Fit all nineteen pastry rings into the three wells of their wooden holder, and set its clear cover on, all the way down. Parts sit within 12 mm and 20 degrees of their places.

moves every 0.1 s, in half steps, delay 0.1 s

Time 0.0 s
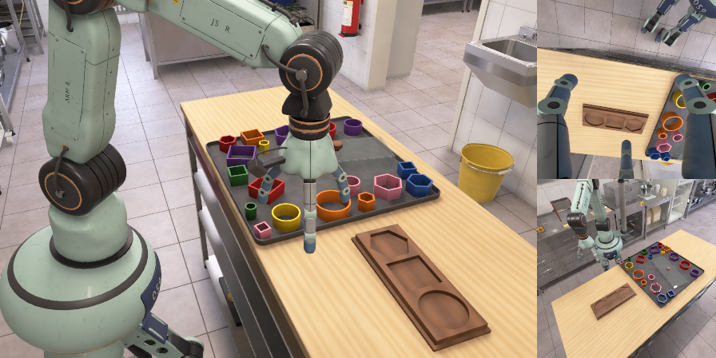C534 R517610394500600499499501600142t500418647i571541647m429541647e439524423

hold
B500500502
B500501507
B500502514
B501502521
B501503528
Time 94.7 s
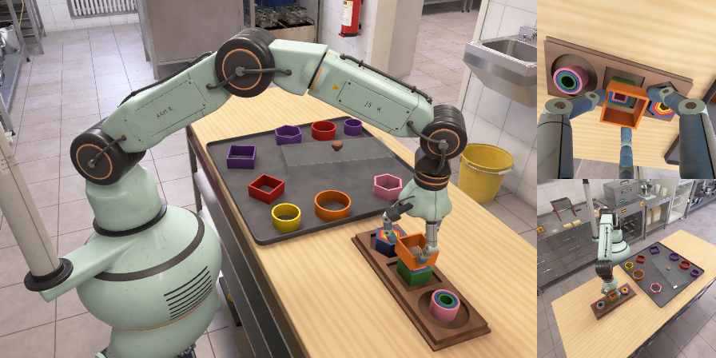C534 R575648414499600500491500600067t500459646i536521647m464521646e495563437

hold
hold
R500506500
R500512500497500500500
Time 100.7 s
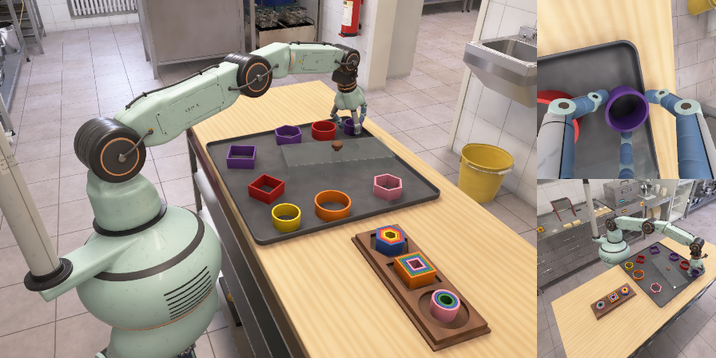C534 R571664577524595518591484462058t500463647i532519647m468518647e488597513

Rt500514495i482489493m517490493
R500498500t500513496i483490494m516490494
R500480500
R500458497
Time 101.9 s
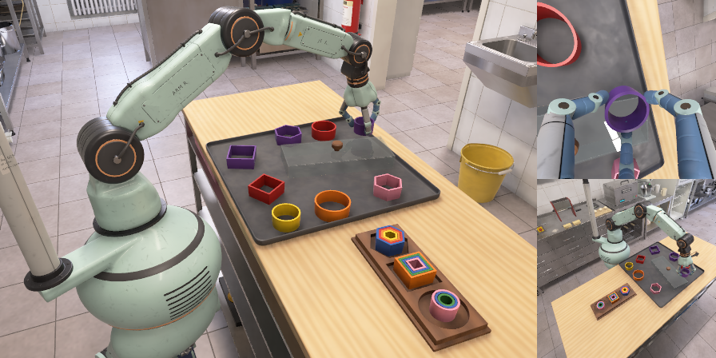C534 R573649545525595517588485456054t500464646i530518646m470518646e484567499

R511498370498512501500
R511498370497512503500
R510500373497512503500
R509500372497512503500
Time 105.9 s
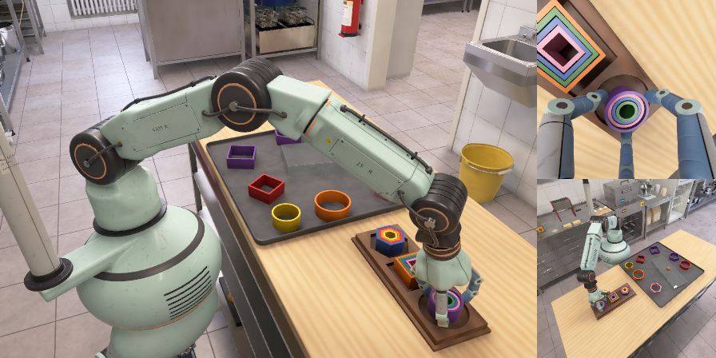C534 R584662390527596504560487421060t500461646i533519646m468519646e495571421

Rt500496500m495503500
hold
R500498500m499500500
R500482500
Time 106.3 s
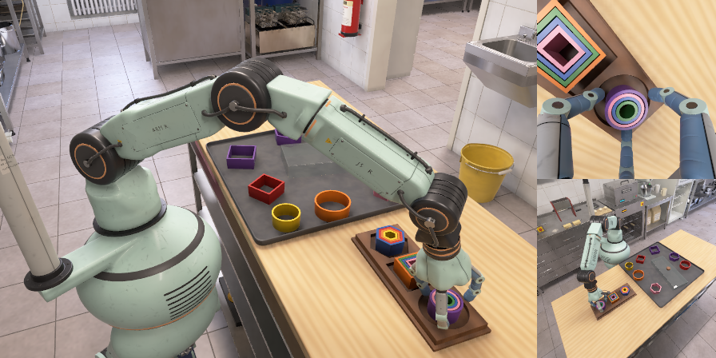C534 R584662390527596504560487421070t500457646i537522646m463522646e495571421

R500460503t500496500i503502500m497502500
R500440516500502500500
R501432538500504503500
R498454578501506507500
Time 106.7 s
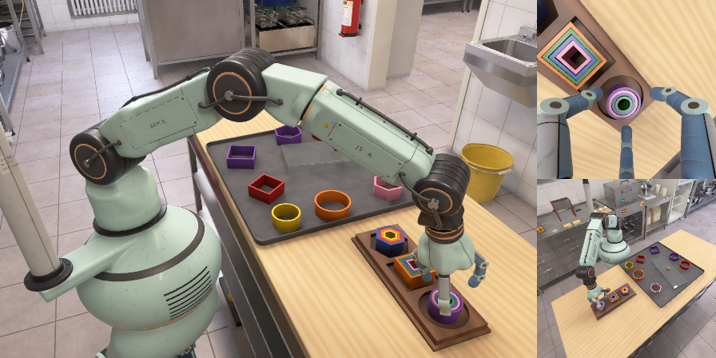C534 R584654391527596504560487421075t500454646i539523646m461523646e493567423

R496482616501508510500m499500500
R498498633501510510500
R496500634501512510500
R495500633502512512500
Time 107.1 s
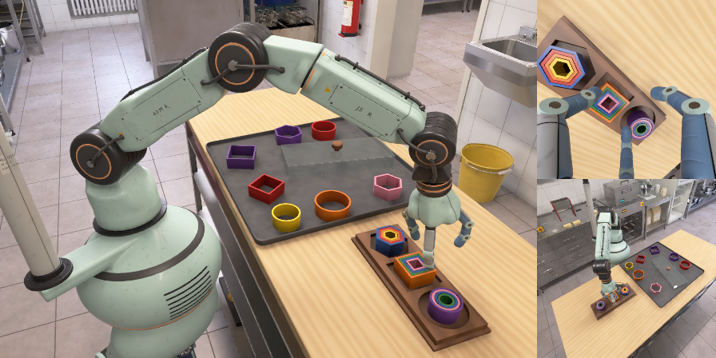C534 R584648417520598502555491417077t500453646i540523646m460523646e492560436

R495500633502512512500
R496500634502514512500
R496500634500514513500
R498500633500512513500
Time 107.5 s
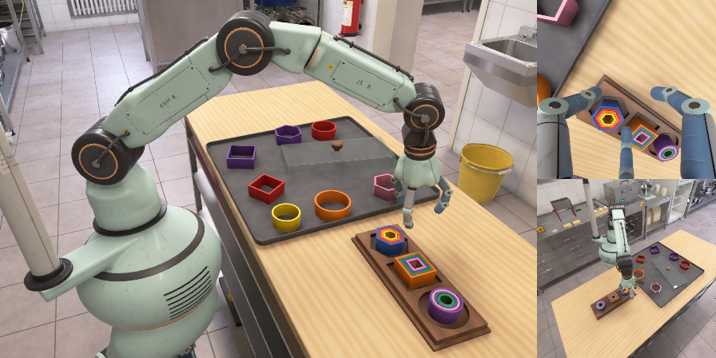C534 R582648446512599501546495411077t500453646i540523646m460523646e493558451

R496500632501512510500
R495500633501512510500
R495502630501512510500
R498512615499510508500
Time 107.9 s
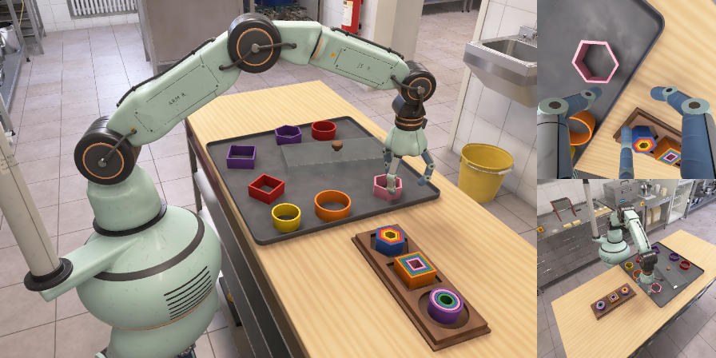C534 R581648475504600500538498407077t500453646i540523646m460523646e495563466

R498526591500506506500
R499536551501504504500
R499542517
R500528500
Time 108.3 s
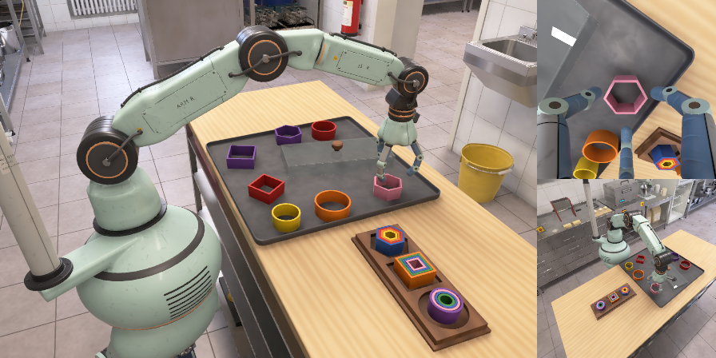C534 R581654491500600499533499406077t500453646i540523646m460523646e498572476

hold
R500500500
hold
R500502500
R499506498
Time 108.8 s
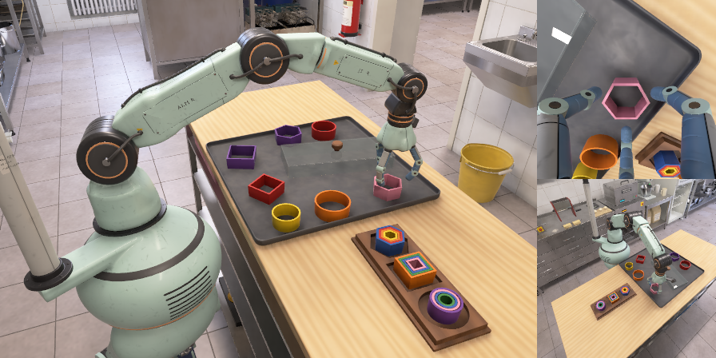C534 R581656491500600500533500406077t500453646i540523646m460523646e499573476

R495514497
R495522497
R499526498t500505500i496497500m504498500
R500522500
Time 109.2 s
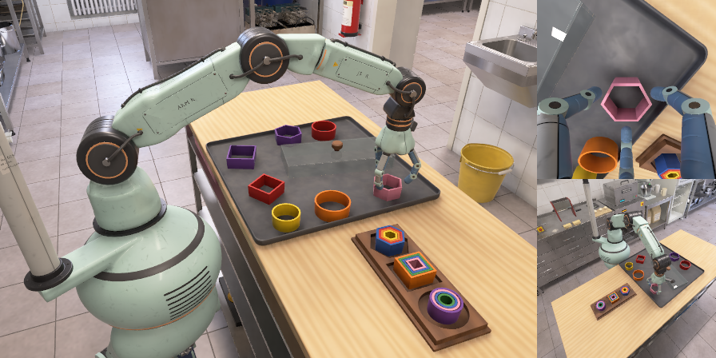C534 R580659491500600500533500406077t500453646i540523646m460523646e499573476

R500516500t500505500i496497500m504498500
R500508500t500505500i496498500m504498500
Rt500505500i496498500m504498500
Rt500502500
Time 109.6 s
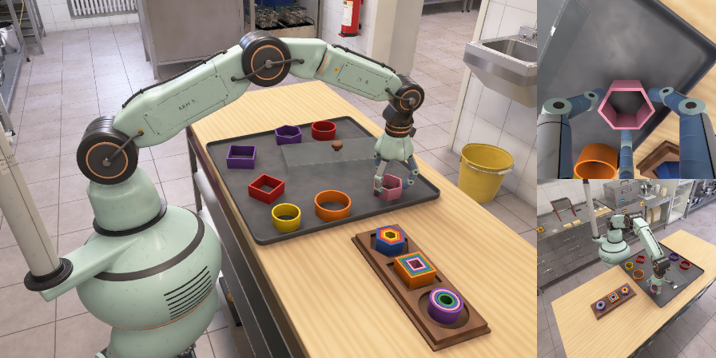C534 R580663491500600500533500406068t500458646i536521647m463521646e499574476

Rt500507499i490494498m510494498
R500500500t500512497i484490495m516490495
R500484500t500513497i483490495m517489495
R500462500m517490495
R499438493t500513497
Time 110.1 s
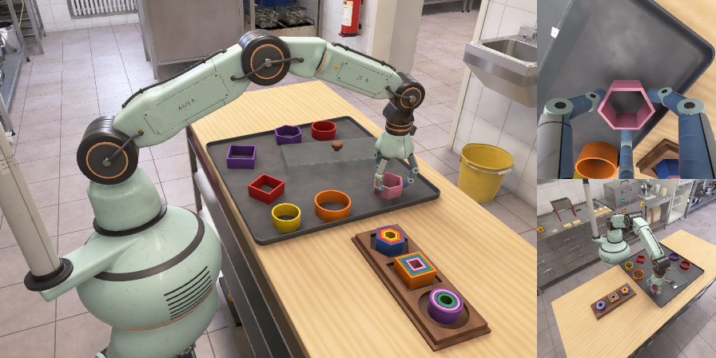C534 R581660491500600500533500406065t500460647i535520646m465520646e499574476

R496424480
R488440442
R481470403
R475488384
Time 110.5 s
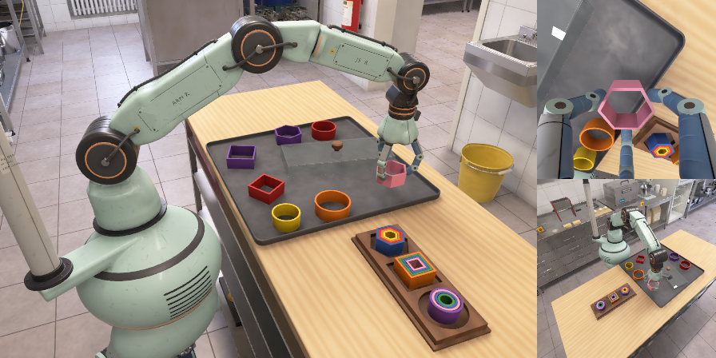C534 R578647482500600500533500406064t500460647i535520646m465520646e496566473

R473496379498502501500
R473498379
R476500382
R477504393
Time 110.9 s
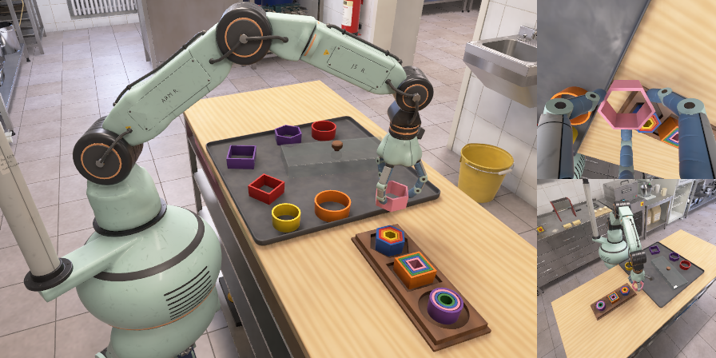C534 R573646456500600500533500405064t500460647i535520646m465520646e491557460

R479510407
R486514434
R491516458
R496512480
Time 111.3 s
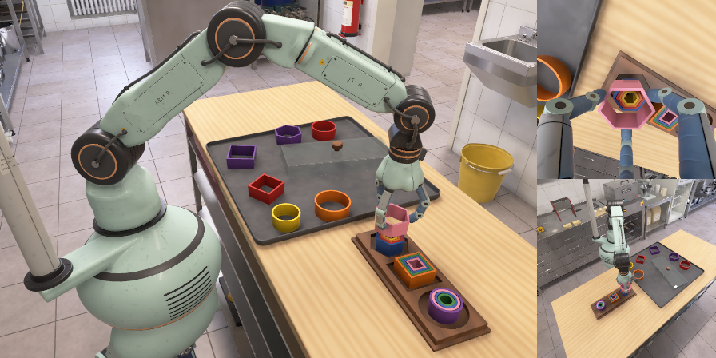C534 R569649438500600500533500406064t500460646i535520646m465520646e490554451

R499504493
hold
hold
R503506500501502502500
R506512500503502503500
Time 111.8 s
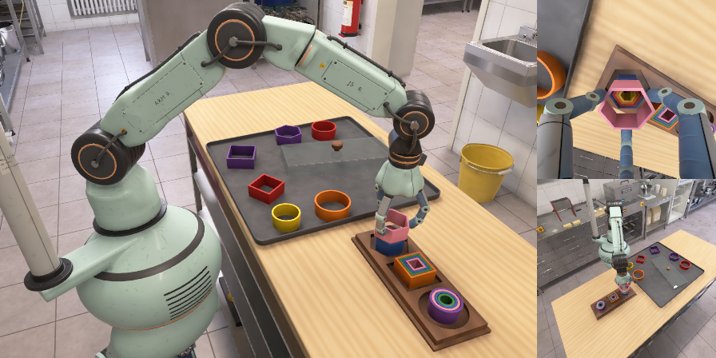C534 R568650436500600499533499405064t500460646i535520646m465520646e490554449

R503518500
R500524500
R500526500
R502528499
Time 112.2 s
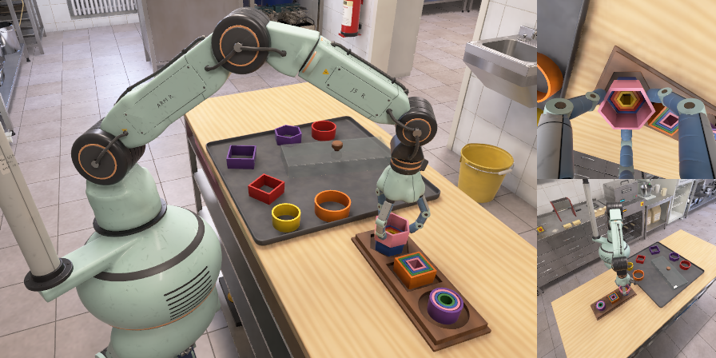C534 R569654436498600500532501405064t500460647i535520646m465520646e492557449

R502528499
R500526500t500510498i488493497m512493497
R500518500t500503499i496498499m504497499
R500510500t500499500i501501500m499500500
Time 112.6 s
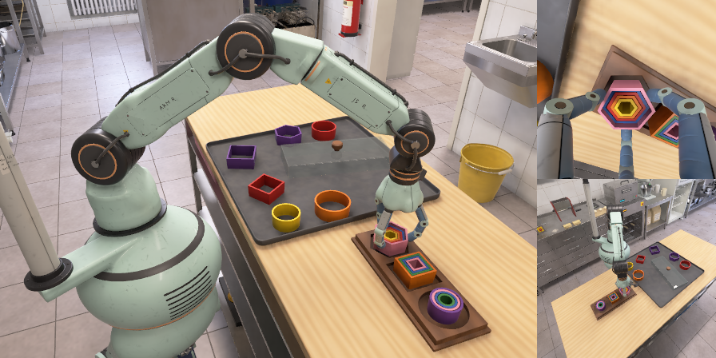C534 R569660436498600500532501405065t500460647i535520646m465520646e494559448

R500504500t500497500i503502500m497502500
R500502500t500495500i504502500m496503500
Rt500495500i505503500m496503500
Ri503502500m497501500
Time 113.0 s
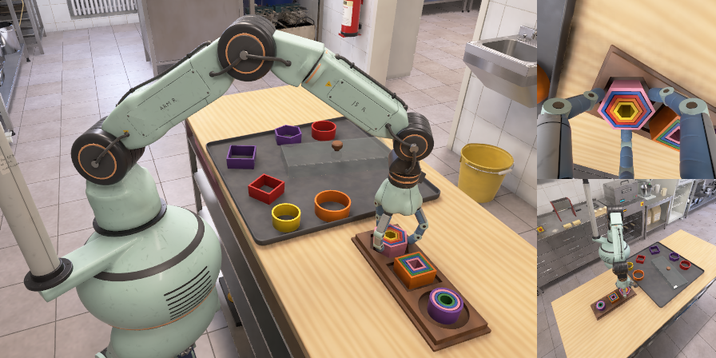C534 R569661436498600500532501405071t500456647i538521646m462522646e494560448

R500496500t500499500
R500480500
R496462501
R475450511500502500500
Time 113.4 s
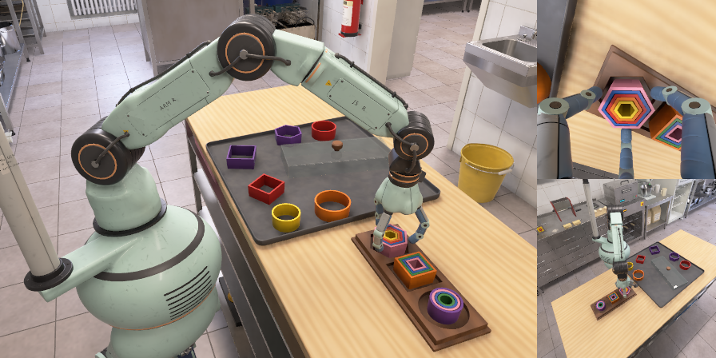C534 R569659436498600500532501405077t500453647i540523646m459523646e493559449

R447446521500504497500
R416462534500506494500
R394482542500510494500
R384494546500512494500
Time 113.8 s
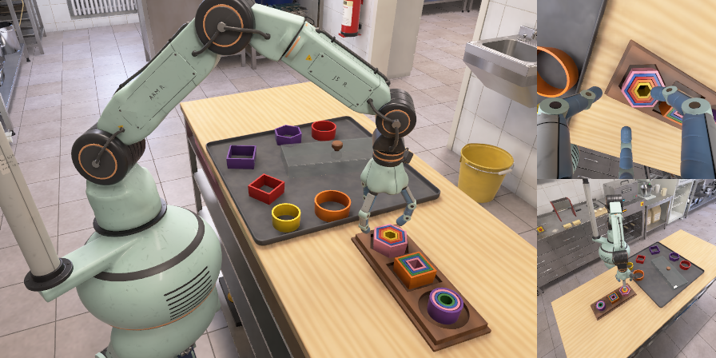C534 R558650440501600500529500404077t500453647i540523646m459523646e483547452

R384500546500512494500
R383506544500512494500
R387510543503512495500
R399518539502510496500
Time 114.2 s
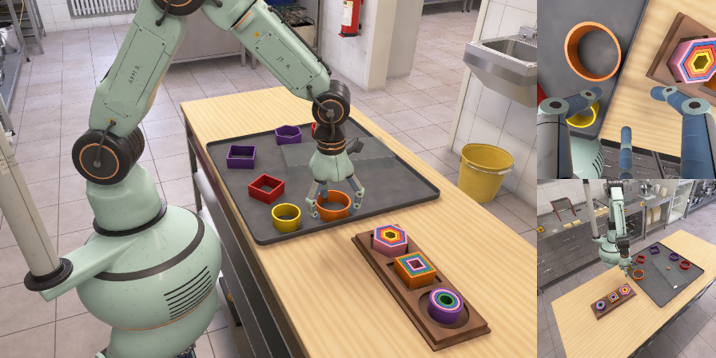C534 R533650450507600500521499402077t500453647i540523646m459523646e463532459

R417524532500506497500
R440522525502504499500
R459518517
R480510507
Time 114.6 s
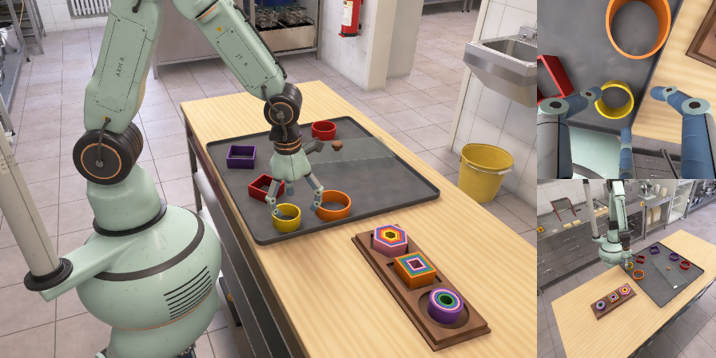C534 R515654458511599501515499401077t500453647i540523646m459523646e451527463

hold
hold
hold
R498508504
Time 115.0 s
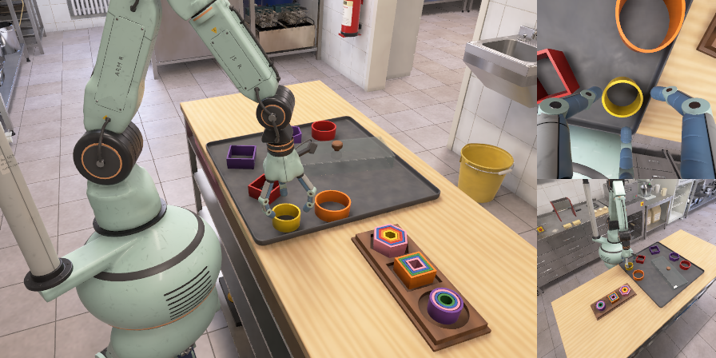C534 R512656459510599501515500401077t500453647i540523646m459523646e451527463

R496518508
R498530507
R500536503t500505500i496498500m505498500
R500532500500502500500
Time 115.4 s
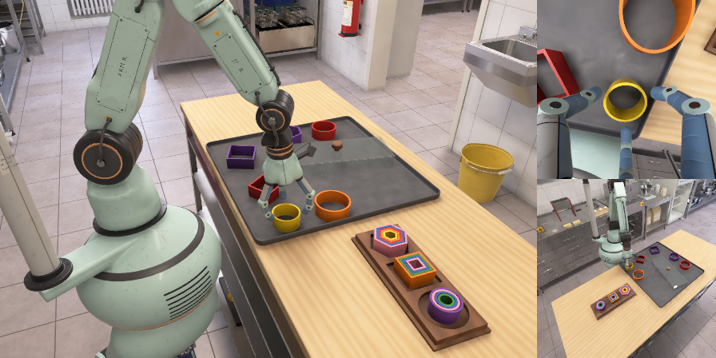C534 R512659460510599501515500401077t500453647i540523646m459523646e454528464

R500522500t500505500i496498500
Rt500505500i496498500m504498500
R500502500i496498500m504498500
hold
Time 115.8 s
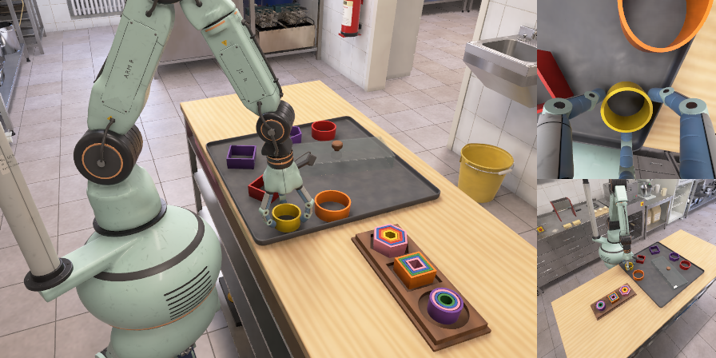C534 R512664460510599501514500401068t500459647i536521646m464521646e458530464

Rt500507498i490494498m510494498
R500496500t500513497i484490496m516490496
R500480500i483490495m517490495
R502458499t500513497
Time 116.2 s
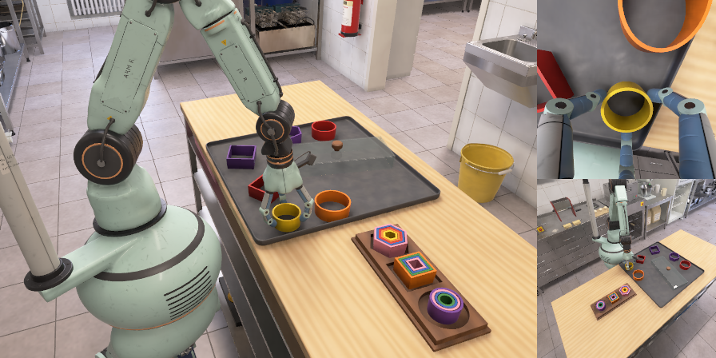C534 R512664460510599501514500401064t500460646i535520646m465520646e458530464

R508434494
R520424483
R549450456
R580484427
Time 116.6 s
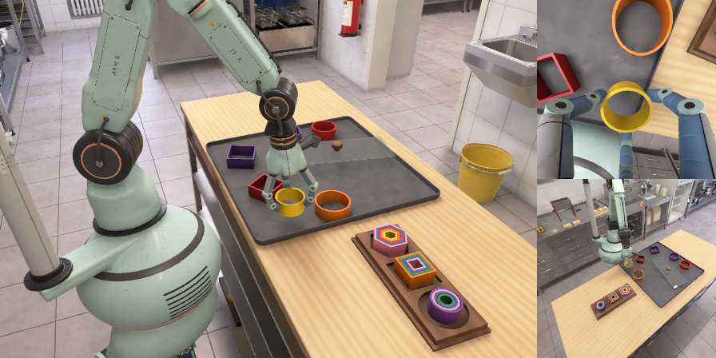C534 R515650457511599501514500401064t500460646i535520646m465520646e448526463

R595502411
R597502410
R594502413500500500500
R594502413
